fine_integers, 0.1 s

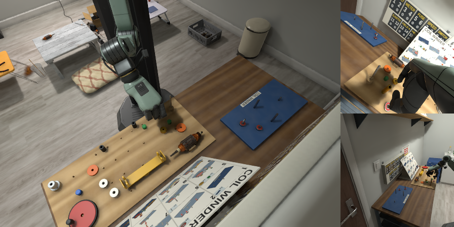R 498 36 75, 1 1 -100, 89 46 1, 13, tips 22 33 129, 23 79 131, 8 52 90, -13 48 80. Base. Camera 902 35 673, -54 9 -84, 23 97 -5
49820,3615,7484,16292,26813,179,1321,2168,3335,12892,2305,7931,13065,807,5201,8973,-1335,4817,7963,0,0,0

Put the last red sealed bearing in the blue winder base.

48172,1119,6276,16300,26865,11,1361,2175,3339,12892,2283,7921,13055,806,5207,8990,-1337,4815,7913,8,1,0
